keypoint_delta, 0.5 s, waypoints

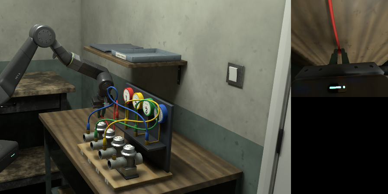R -215 600 1755, -14 91 39, -92 2 -39, 12. Base. Camera 648, 1 27 96, 100 -5 0

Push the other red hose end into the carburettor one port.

R418420358492517443527518435 B500500500
